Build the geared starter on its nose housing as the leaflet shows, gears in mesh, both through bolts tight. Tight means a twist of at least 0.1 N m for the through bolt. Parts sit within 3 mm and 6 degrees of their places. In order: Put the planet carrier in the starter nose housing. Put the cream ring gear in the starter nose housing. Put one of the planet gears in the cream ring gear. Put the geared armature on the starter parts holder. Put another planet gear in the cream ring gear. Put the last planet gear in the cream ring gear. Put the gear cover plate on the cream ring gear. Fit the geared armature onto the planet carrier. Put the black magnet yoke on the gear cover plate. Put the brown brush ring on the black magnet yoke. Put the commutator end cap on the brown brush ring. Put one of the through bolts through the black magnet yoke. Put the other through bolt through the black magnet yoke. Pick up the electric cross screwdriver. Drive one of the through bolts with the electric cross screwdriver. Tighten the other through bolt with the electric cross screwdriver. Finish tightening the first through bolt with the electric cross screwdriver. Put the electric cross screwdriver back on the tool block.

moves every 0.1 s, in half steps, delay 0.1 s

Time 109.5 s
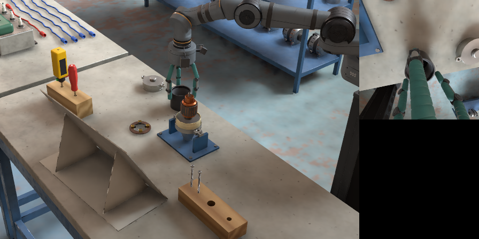C536 R509781681500600500406500534088e564692665

hold
hold
hold
hold
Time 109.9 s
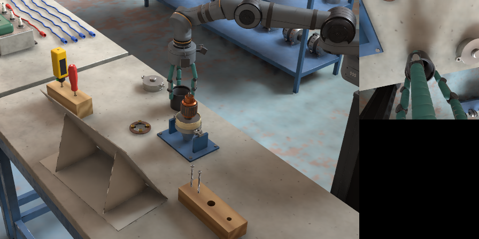C536 R509781681500600500406500534077e564692665

hold
R500486500
R500462500
R498432490
R504404472
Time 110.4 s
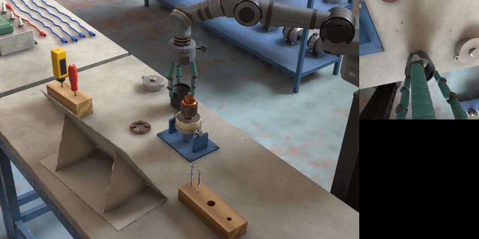C536 R509775681500600500406500534077e564686665

R507396453
R508402440e513430452
R508412432
R509416428
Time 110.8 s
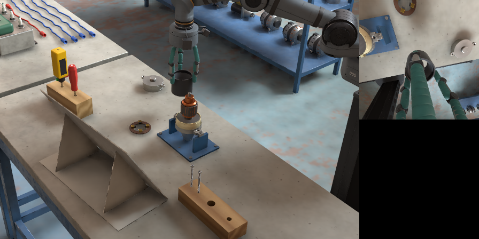C536 R510755669500600500406499534077e567671655

R511418425
R510420423
R509422420
R509426420
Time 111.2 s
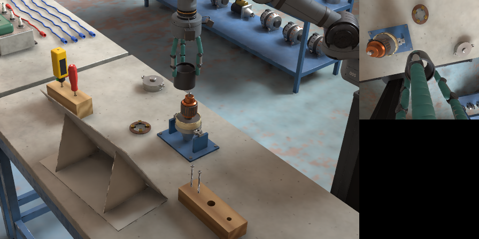C536 R512738652500600501406500534077e571660645

R510428415
R510430415
R510440413
R509458411
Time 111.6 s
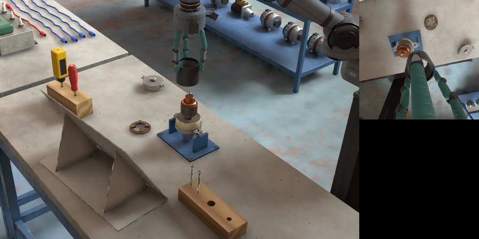C536 R514725634500600501406500534077e573655634

R510486430
R508514463
R504522491
hold
